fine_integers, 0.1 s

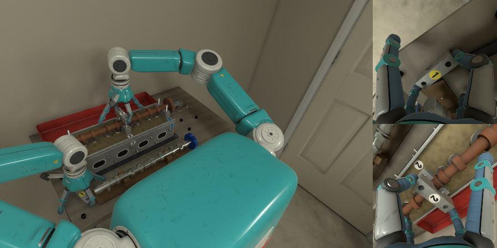R 498 -37 172, 0 0 -100, 100 -2 0, 74, tips 0 -45 123, 86 0 117, 0 43 123, -83 0 119. L 367 197 18, 0 0 -100, 98 20 1, 74, tips 0 45 123, 76 0 122, 0 -43 123, -85 0 118. Base. Camera -132 300 732, 52 -57 -64, -66 -74 12
49796,-3668,17215,22478,21931,32,7409,0,-4471,12322,8613,0,11677,0,4278,12319,-8285,0,11889,36746,19683,1792,19875,24305,79,7403,0,4454,12298,7598,0,12214,0,-4289,12306,-8458,0,11783,0,0,0

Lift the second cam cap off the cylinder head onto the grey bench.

49287,-4444,19966,22194,22228,21,5921,0,-2515,11934,8528,0,11722,0,1417,11536,-8564,0,11686,36739,19690,1781,19873,24304,77,5951,0,2412,11916,7585,0,12222,0,-1479,11609,-8493,0,11719,-4,0,2
